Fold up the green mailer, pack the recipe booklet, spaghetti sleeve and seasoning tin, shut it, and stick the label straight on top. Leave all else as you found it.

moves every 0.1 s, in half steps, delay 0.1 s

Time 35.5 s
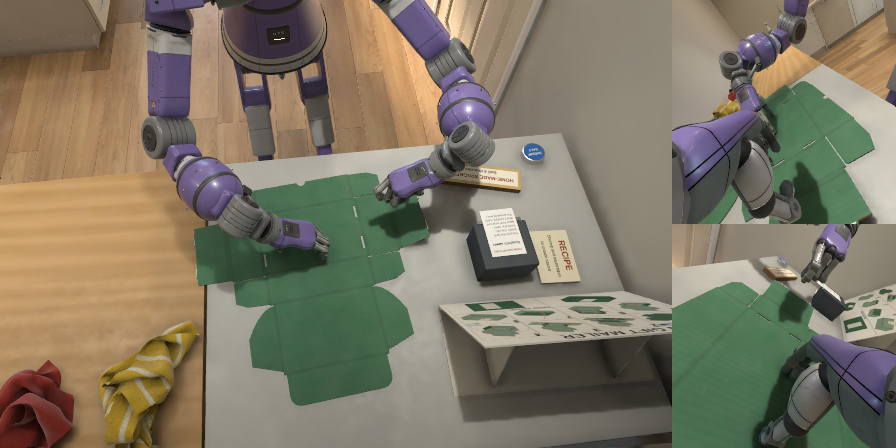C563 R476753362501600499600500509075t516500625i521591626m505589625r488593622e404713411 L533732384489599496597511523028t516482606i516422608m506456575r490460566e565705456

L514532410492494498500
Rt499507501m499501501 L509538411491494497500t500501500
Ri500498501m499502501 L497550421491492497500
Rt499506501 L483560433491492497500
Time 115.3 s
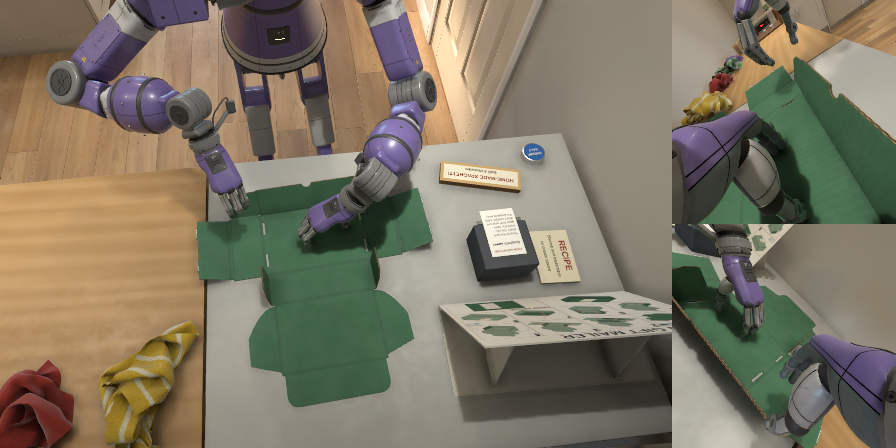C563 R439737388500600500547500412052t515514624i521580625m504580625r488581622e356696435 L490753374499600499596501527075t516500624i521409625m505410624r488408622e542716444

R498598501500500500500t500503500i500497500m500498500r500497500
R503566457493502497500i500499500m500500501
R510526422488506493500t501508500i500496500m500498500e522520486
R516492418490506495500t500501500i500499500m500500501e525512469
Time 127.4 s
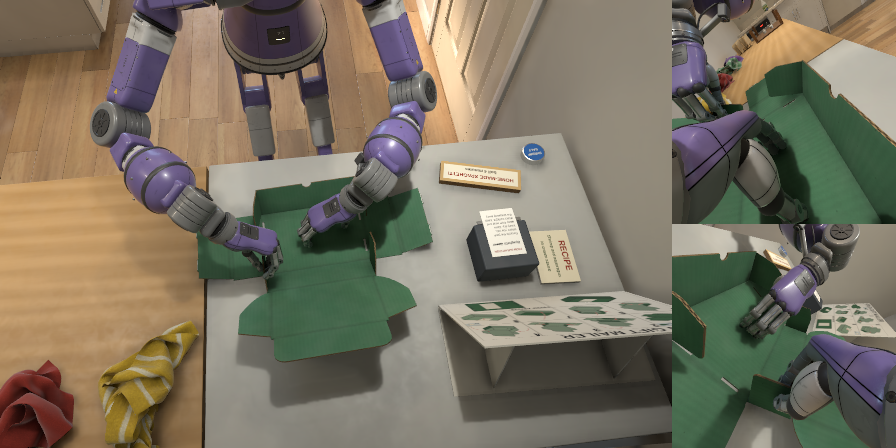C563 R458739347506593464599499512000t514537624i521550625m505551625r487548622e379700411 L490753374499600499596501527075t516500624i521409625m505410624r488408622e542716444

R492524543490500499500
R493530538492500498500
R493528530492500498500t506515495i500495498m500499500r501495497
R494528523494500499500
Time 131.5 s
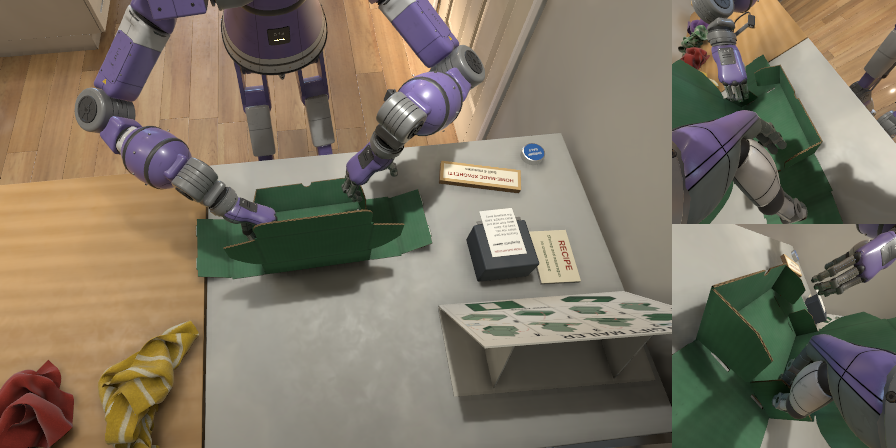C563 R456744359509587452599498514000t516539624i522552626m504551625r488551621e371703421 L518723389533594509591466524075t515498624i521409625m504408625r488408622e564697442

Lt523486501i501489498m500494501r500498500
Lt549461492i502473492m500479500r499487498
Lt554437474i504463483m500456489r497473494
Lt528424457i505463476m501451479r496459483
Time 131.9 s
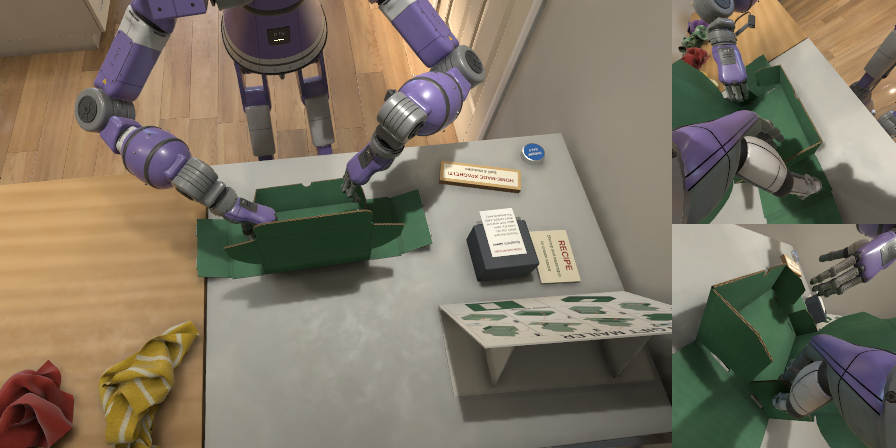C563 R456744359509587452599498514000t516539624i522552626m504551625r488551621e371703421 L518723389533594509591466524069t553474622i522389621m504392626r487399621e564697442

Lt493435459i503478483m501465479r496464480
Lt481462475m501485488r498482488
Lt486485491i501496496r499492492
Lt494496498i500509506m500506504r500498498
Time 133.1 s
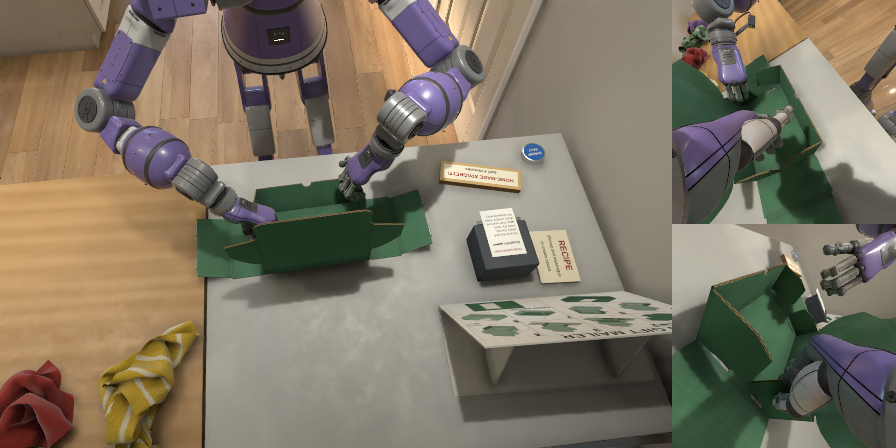C563 R456744359509587452599498514000t516539624i522552626m504551625r488551621e371703421 L518723389533594509591466524000t563403580i523419605m505416611r487420607e564697442

R498512501498500501500 L522528508500502500500t501501500
R498514504 L533546507
R498516504497500499500 L526554488503502501500
R497514502497500499500 L512552471
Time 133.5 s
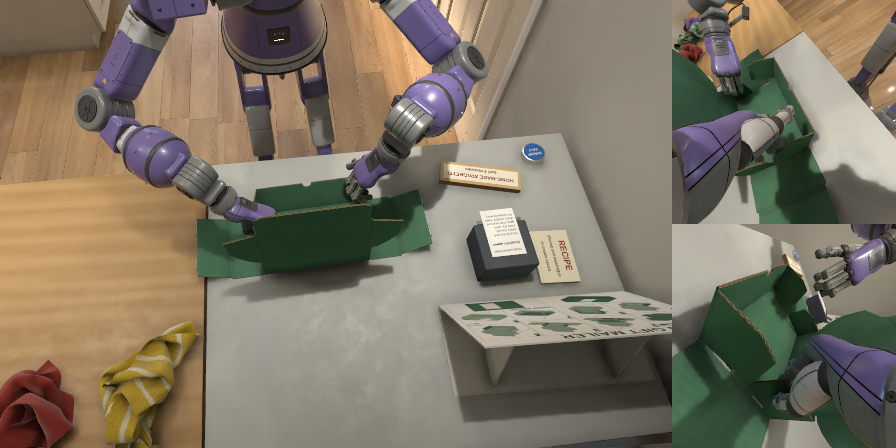C563 R456745360509586450599498514000t516539624i522552626m504551625r488550621e370703422 L523731389533594509591466523000t564404580i523420605m505416611r486422606e566699447

L504540469500500500500
L503526475
Rt502513495m500497498r500498499 L503524479
L503526482
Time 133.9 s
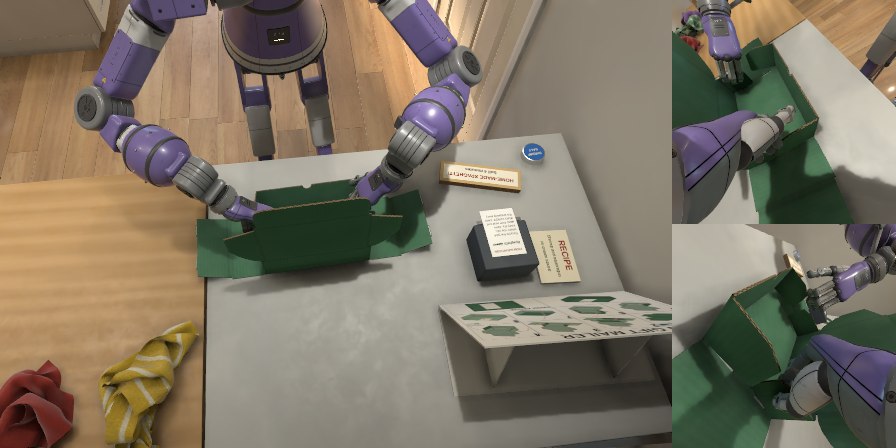C563 R456745360509586449599498514000t516539624i522552626m504551625r488550621e370703423 L524737383532594509591466523000t564404580i523421604m505416611r486422606e563700445

L502524489
R499508498 L501520497i500497502
L500520500r500499500
L501522502i501497502
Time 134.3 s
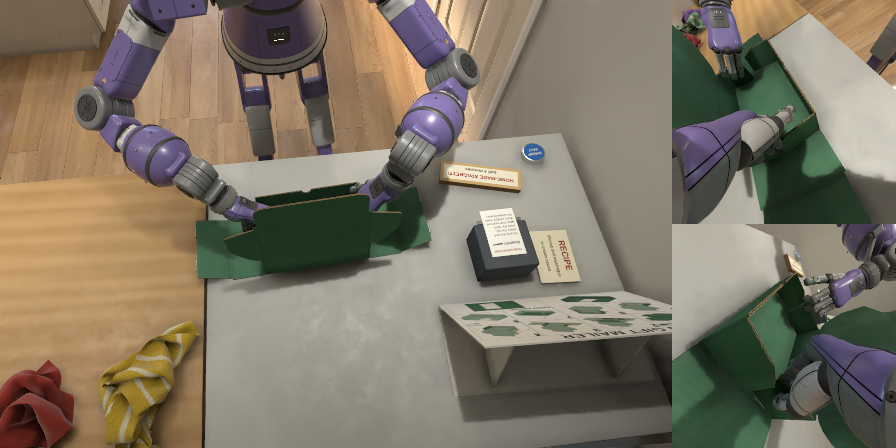C563 R456745360509586450599498514000t516539624i522552626m504551625r487550621e370704423 L524740382532595508592467524000t564404580i522421604m505416611r488424605e562701444

Lr499497501
L502520503i502496502r499496502
Lr498495502
Li502495503m499498501
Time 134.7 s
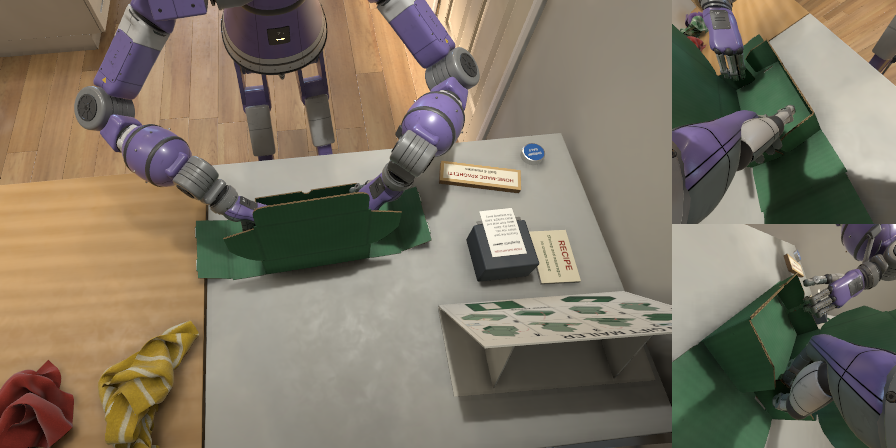C563 R456745360509586449599498514000t516539624i522552626m504551625r487550621e370704423 L524740381530595507592469524000t564404580i522421604m505417611r488425604e562701445

R501502497500500500500 Li503495503r498494503
Lr497494503
Lr497493503
Li504495503
R501502497500500500500 Lr496494503
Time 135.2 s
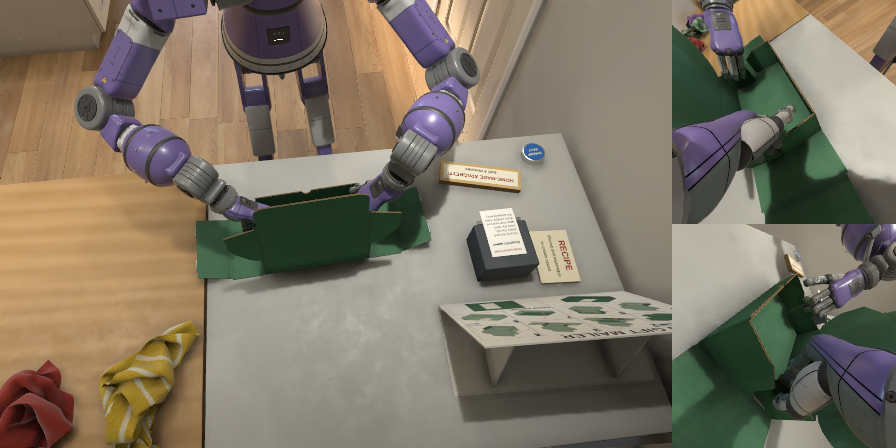C563 R456745360509586449599498514000t516539624i522552626m504551625r487550621e370704423 L523740381530595506592469524000t564404580i522420605m504415611r488423605e563701445

hold
Lr496494502
hold
Rt501511496i499492497m500498499 Lm501501500r496495502
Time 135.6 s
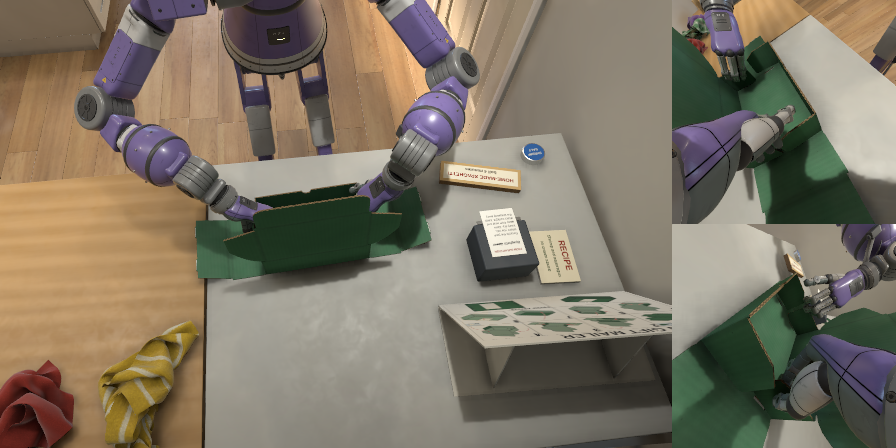C563 R456745360509585449599498514000t516539624i522552626m504551625r487550621e370704423 L523740381530595506592470524000t564404580i523420605m504415611r488422606e563701445

Rt500505499i499497499m500499500r500499500 Li504495502
Rt500499500i500501500m500501500r500501500
Ri500501500r500501500 Li503494502r496496502
Rt501498500i500502500m500502500r500502500
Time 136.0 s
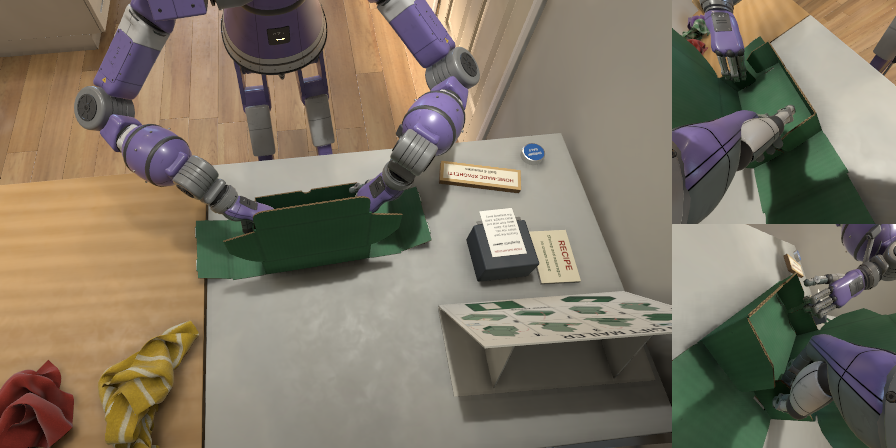C563 R456745360509585449599498514001t515537624i521553626m504552625r487551621e370704423 L523740381530595506592470524000t564404580i523420605m505416611r487421606e563701445

Rt501498500i500502500m500503500r500503500
Rt501496500i500505500m500505500r500505500
Rt500490500i500512500m500512500r500512500 L505524504i503496503r496497502
Rt499491500i500511500m500511500r500513500
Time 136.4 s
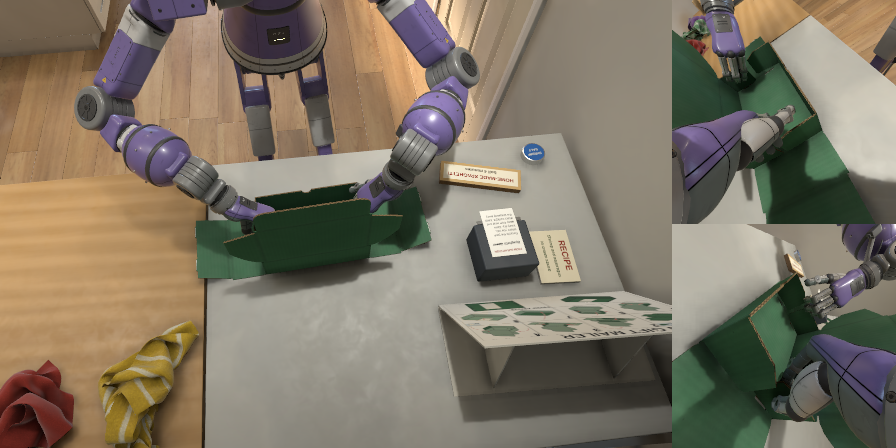C563 R456745360509586449599498514006t516535624i521556626m504556625r487554621e370704423 L523739381530595506592470524000t564404580i523419605m505416611r487421606e563701445

Rt499495500
Li502497503
hold
R502498499 Li502497502r497496502
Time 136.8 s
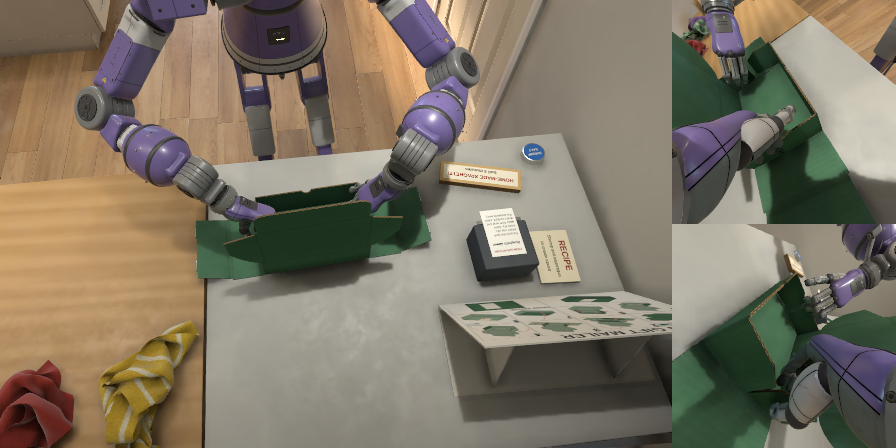C563 R456745360509586449599498514025t515527624i521566626m504566625r487567621e370704423 L523739381530595505592470524000t564404580i524419605m505416611r486422606e563701445

R499482503501502502500
R497460507 Lr498495503
R497444509
R495440510502500499500t500499500i500502500m500502500r500501500
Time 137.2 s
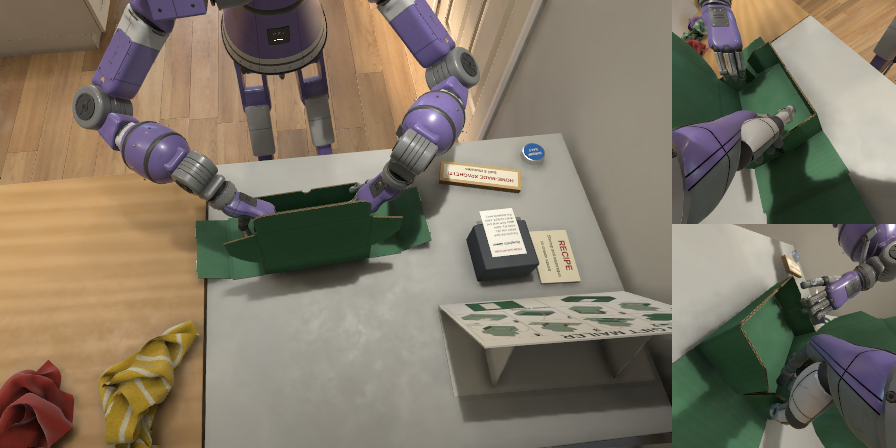C563 R456739361508586449599498513025t515527624i521566626m504566625r487567621e368701422 L523739381530595505592470524000t564404580i524420605m505416611r486423606e563701445

R469454508508494490500
R438476504516490480500r500501500 Li501496502
R416484499519488474500
R413486499519488474500
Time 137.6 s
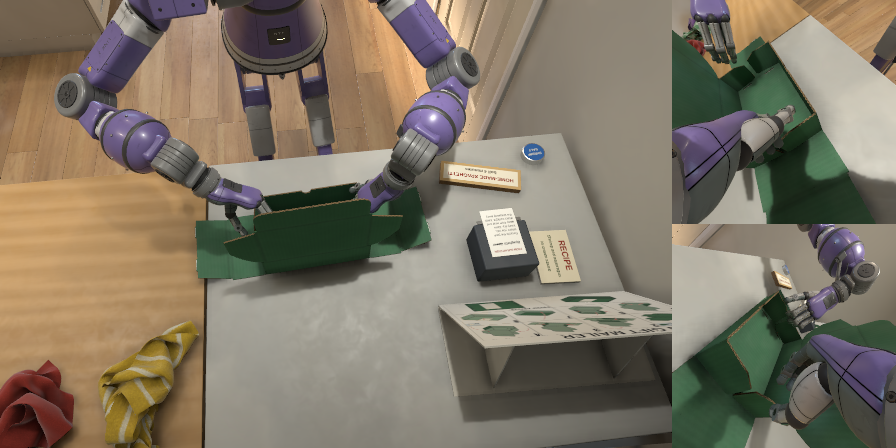C563 R449731364516587454598491517027t515526624i521568626m504568625r487568621e361695424 L523739381530595505592470524000t564404580i523420605m505416611r487422606e563701445

R417496494519488474500 Li502496501
R418510491519488471500 Lr498495502
R424528489519488471500 Li502497501
R425542487519488471500
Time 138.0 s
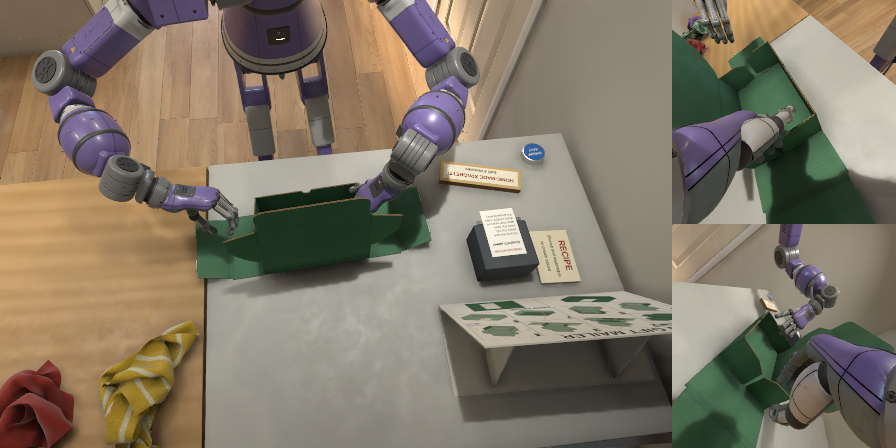C563 R433730364537587468592469523028t515526624i521568626m504568625r487569621e353689432 L523740381530595505592470524000t564404580i523419605m505416611r487422606e563701445

R430552483520488473500 Lr497495502
R431554485519488474500
R456538490512490482500
hold
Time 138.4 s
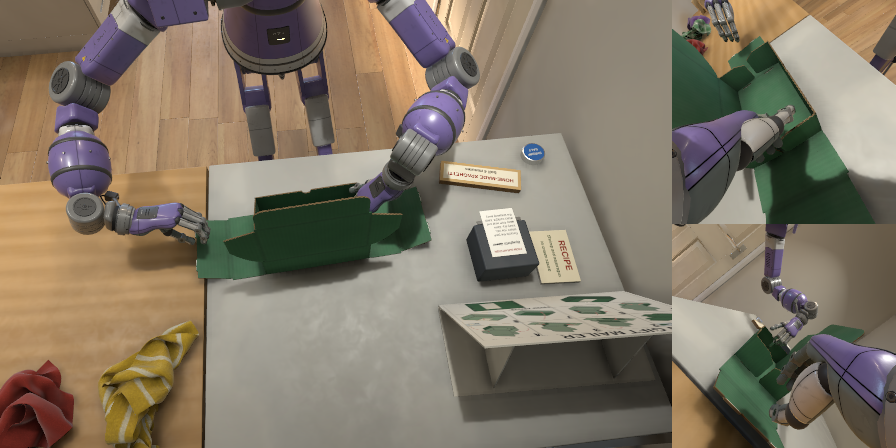C563 R416739363559579485580445525028t515526624i521568626m504568625r487569621e360698429 L523740381530595506592470524000t564404580i523419605m505416611r487422606e563701445

R498506497 Li503498502
hold
hold
hold
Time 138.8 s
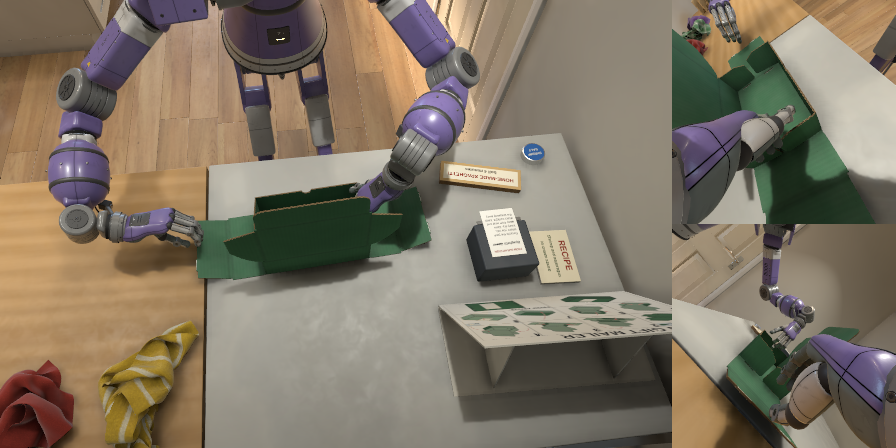C563 R415740363560579486579444525028t515526624i521568626m504568625r487569621e361698429 L523740381530595506592470524000t564404580i523420605m505416611r487422606e563701445

R502522499
R503540498
R502548496 Li502496502
R502544496
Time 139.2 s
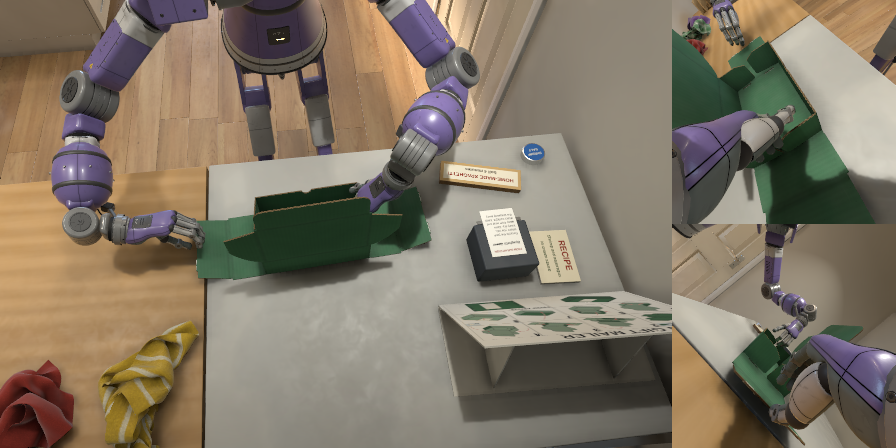C563 R416746363560579487579444525028t515526624i521568626m504568625r487569621e364701428 L523740381530595506592470524000t564404580i523420605m505416611r487422606e563701445

R511530498
R522514500 Li502496503
R527506502 Lr496496502
R528500503
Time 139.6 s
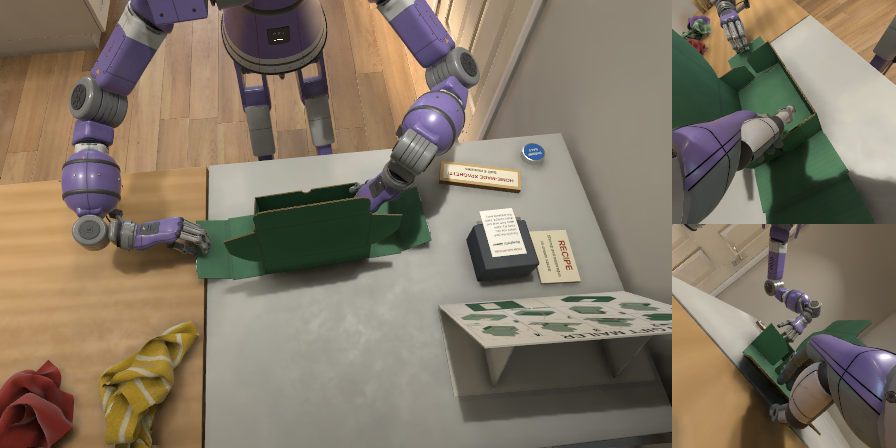C563 R418751363560579487579444525027t515527624i521568626m504568625r487569621e366703427 L523740381530595506592470524000t564404580i523420605m505416611r487422606e563701445

R521486499t500498501
R508474495e487488499
R501478494e489488498
Re497494499 Li502495502
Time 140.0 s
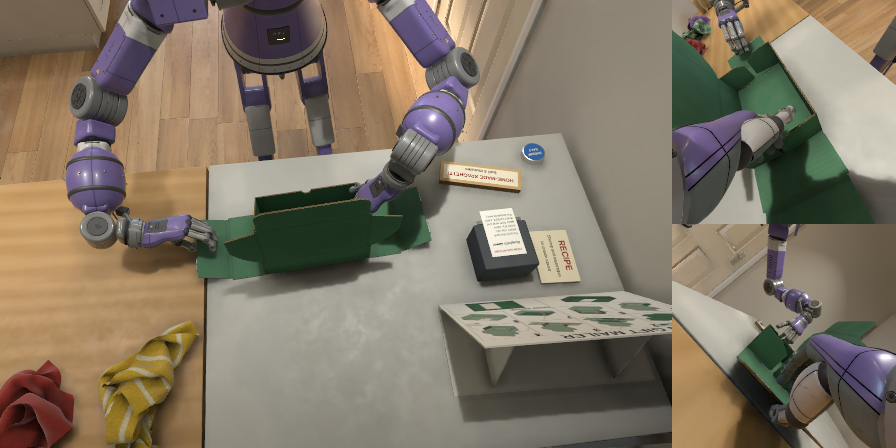C563 R421747363560579487579444525029t515525625i521568626m504568625r487569621e364702428 L523739381530595505592470524000t564404580i523420605m505416611r487422606e563701445

hold
Rt500505499i500496499m500498500r500498500
Rt500507499i500494499m500495500r500495500
Rt500506500i500495500 Lr497496503
